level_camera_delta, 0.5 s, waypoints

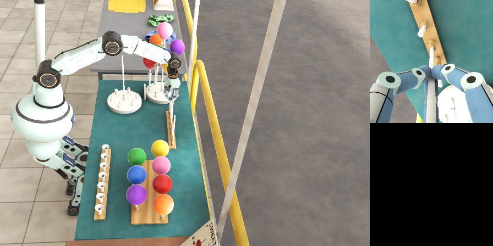R 25 1268 1709, 1 100 -3, -72 2 69, 2, tips 0 -8 146, 7 4 146, -10 6 146. Base. Camera 1435, 5 65 76, 100 -8 0

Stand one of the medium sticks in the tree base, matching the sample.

R500461500500500500498t500510495i487492492m513493492
